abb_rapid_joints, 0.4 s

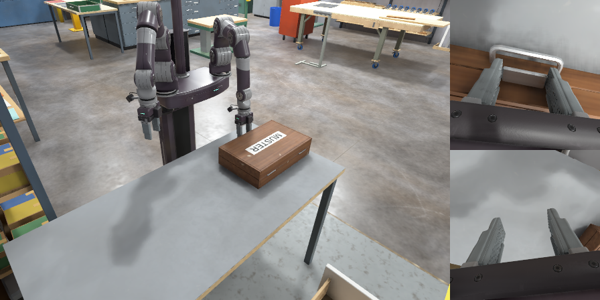R joints 43 10 24 105 0 41 -74, 315 -432 285, 0 -1 -100, -51 86 -1, 60. L joints -18 14 69 87 22 2 -4, 358 86 76, 13 -6 -99, 0 100 -6, 60. Torso joints 796. Base. Camera 1237 -925 893, -59 58 -57, 69 72 1
T_ROB_R: MoveAbsJ [43.4,9.9,23.7,104.9,-0.3,41.2,-73.7], vmax, fine, tool0;
T_ROB_R: g_MoveTo 60.1;
T_ROB_L: MoveAbsJ [-18.3,13.7,69.4,86.6,22.5,2.2,-4.0], vmax, fine, tool0;
T_ROB_L: g_MoveTo 60.1;
Set_torso [795.7];
Set_base [0.0,0.0,0.0];

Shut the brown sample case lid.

T_ROB_R: MoveAbsJ [43.4,9.8,23.7,104.9,-0.3,41.2,-73.7], vmax, fine, tool0;
T_ROB_L: MoveAbsJ [-18.5,14.1,68.5,87.3,22.3,2.0,-3.7], vmax, fine, tool0;
T_ROB_L: g_MoveTo 56.6;
